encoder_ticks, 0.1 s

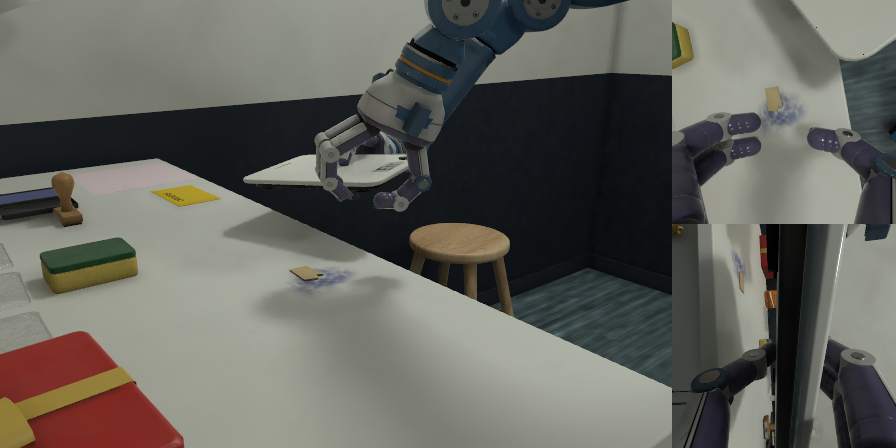R joints 84 -8 47 114 -74 -148, 694 76 81, 34 94 2, -1 -2 100, 8, tips 0 -13 145, 12 13 146, -12 11 146. L joints 131 11 100 -4 -3 21, 642 273 90, 45 -4 -89, -80 -46 -38, 38, tips 0 28 129, 12 -27 131, -12 -27 131. Torso joints 683. Camera 555 913 269, 16 -94 -30, -99 -17 -1
3007,1953,2584,3340,1206,366,8,0,-13,145,12,13,146,-12,11,146,3533,2176,3188,1998,2016,2288,38,0,28,129,12,-27,131,-12,-27,131,683

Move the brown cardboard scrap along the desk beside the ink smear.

3009,1953,2587,3341,1203,365,0,0,13,131,12,-11,135,-12,-11,136,3517,2164,3105,2033,1850,2265,38,0,29,129,12,-28,130,-12,-26,130,683
